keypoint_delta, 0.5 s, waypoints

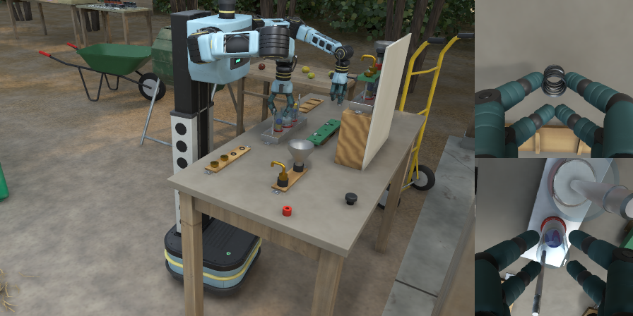R 188 529 1460, -1 100 -3, 98 1 -22, 28, tips 19 -22 131, 19 22 131, -19 22 131, -19 -22 131. L 502 569 1772, 1 100 0, -51 1 -86, 18, tips 19 17 131, 19 -17 131, -19 -6 128, -19 8 128. Base. Camera 1481, 1 46 89, 100 -3 0

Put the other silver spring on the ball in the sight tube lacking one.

R496427429516500505488499495t500505500i500495500m500495500r500506500 L392437395500501521500501479t500492497i500514495m500502499r500498499 B500500500
